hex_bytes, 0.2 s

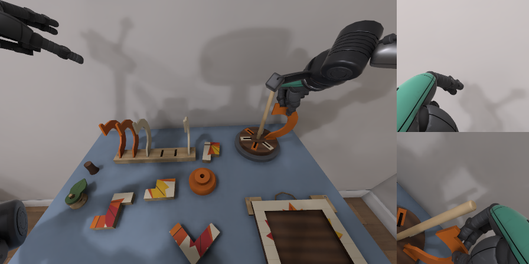R 254 256 364, 24 97 8, -7 -7 100, 3, tips 15 37 124, 24 56 126, 6 55 126, -10 43 56, -22 42 51. L -280 47 342, 42 53 74, 64 40 -65, 96, tips 15 12 123, 23 -106 124, 6 -106 125, -10 -40 67, -21 -39 60. Base. Head 12 28. Camera 412, -4 67 74, 100 5 0

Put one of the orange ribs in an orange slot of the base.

800800800800800800F018007EA8067F181A8037F7816803800800800800800800800800800800800800000800800800800800800800800800800800800800800800800800800800800
